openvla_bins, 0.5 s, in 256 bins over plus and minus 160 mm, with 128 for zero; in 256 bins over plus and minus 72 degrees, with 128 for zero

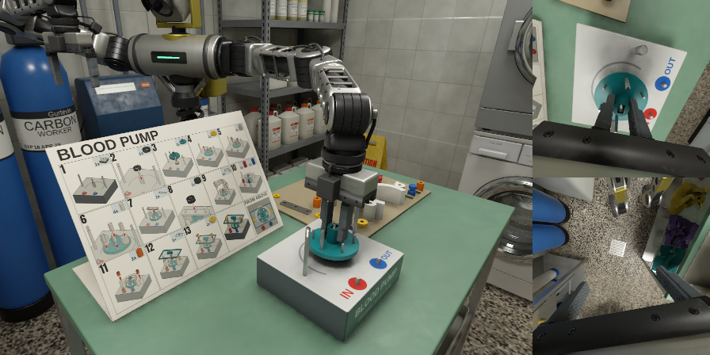R -507 -256 890, -1 92 40, 96 13 -26, 110. L 121 94 591, -2 92 40, 72 29 -63, 23. Base. Camera 440, 1 -92 -40

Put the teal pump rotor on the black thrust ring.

128 128 128 128 128 128 255 128 137 132 128 128 128 0 128 128 128
